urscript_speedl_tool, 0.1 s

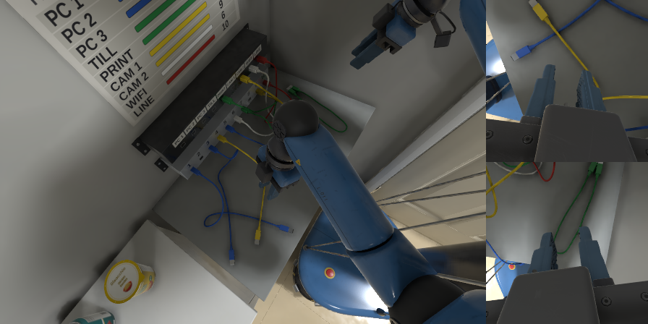R 239 422 475, -46 87 15, 29 0 96, 28. L -3 528 175, -23 95 -19, -50 6 86, 28. Base. Camera 1464, -11 90 43, 99 13 0

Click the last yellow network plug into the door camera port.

speedl(in_tool([0.000, 0.000, 0.000, 0.00, 0.00, 0.00]), a=5) # right
rq_move(179) # right
speedl(in_tool([0.035, -0.033, 0.093, 0.47, 0.16, -1.18]), a=5) # left
rq_move(180) # left
set_base([0.000, 0.000, 0.00])
